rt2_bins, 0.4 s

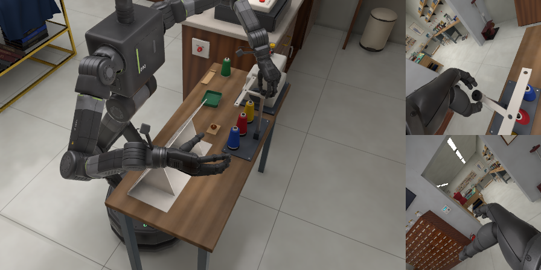R 502 -352 487, 46 88 -7, 89 -46 6, 96, tips 15 -12 123, 21 106 124, 4 106 125, -13 107 122, -28 104 102. L 507 206 289, 4 -1 -100, -81 59 -4, 40, tips 15 -19 124, 24 -74 126, 6 -74 125, -10 -40 66, -21 -39 60. Base. Camera 748 -1006 1240, -28 64 -71, 91 42 3

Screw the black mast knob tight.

0 128 128 128 128 128 128 0 128 128 128 128 128 128 128 128 128 128 128 128 128 128 128 125 122 155 129 125 136 104 128 134 128 128 122 128 128 122 128 128 128 128 128 128 128 128 128 128
